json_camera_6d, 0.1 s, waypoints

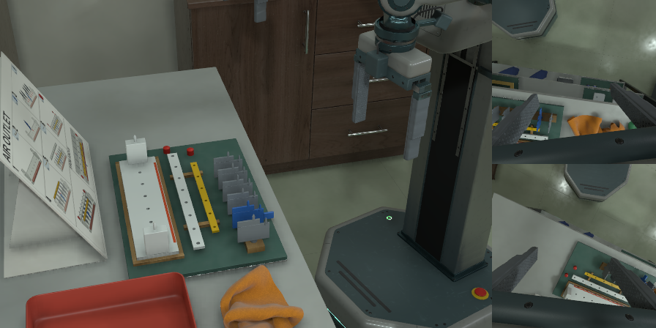R -6 -345 1598, 1 82 57, 51 49 -71, 128. L 238 -54 1270, 0 82 57, 51 49 -71, 128. Base. Camera 958, 0 -82 -57
{"right": {"position": [-0.006, -0.345, 1.598], "rotation": [0.859, -0.295, 0.417, 0.511, 0.487, -0.708], "gripper": 0.128}, "left": {"position": [0.238, -0.054, 1.270], "rotation": [0.858, -0.295, 0.420, 0.513, 0.486, -0.707], "gripper": 0.128}, "base": [0.000, 0.000, 0.000]}

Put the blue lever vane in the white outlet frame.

{"right": {"position": [-0.006, -0.345, 1.598], "rotation": [0.859, -0.295, 0.418, 0.511, 0.488, -0.708], "gripper": 0.128}, "left": {"position": [0.238, -0.053, 1.269], "rotation": [0.858, -0.295, 0.420, 0.513, 0.487, -0.707], "gripper": 0.128}, "base": [0.052, 0.071, 0.001]}
